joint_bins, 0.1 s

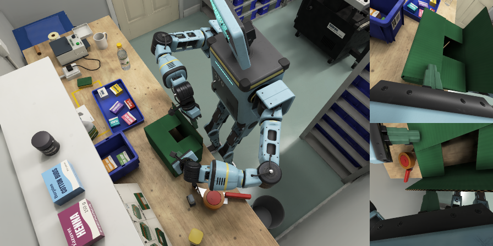R joints 117 4 -91 94 113 -64 80, 343 149 277, -6 43 -90, 14 -89 -43, 0. L joints 94 58 -84 94 129 -68 -49, 469 217 209, -3 -73 -68, -97 -15 20, 0. Torso joints 513. Base. Camera 638 676 1398, -20 -44 -87, -89 45 -2

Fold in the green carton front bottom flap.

122 125 127 116 127 126 118 0 128 128 128 128 128 128 128 0 128 128 128 128
